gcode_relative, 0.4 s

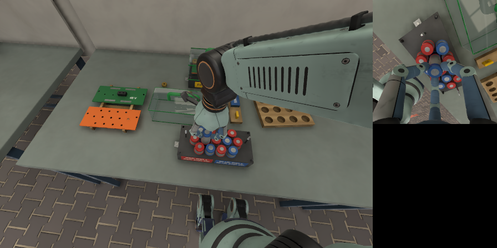R 275 177 985, 0 -1 -100, 50 -86 1, 26, tips 0 -21 146, 18 11 147, -18 10 146. Base. Camera 45 218 1417, 50 6 -86, 12 -99 0

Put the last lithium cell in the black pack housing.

G91 G1 X0.0 Y-0.1 Z-3.1 A0.0 B0.0 C0.0 S10.8
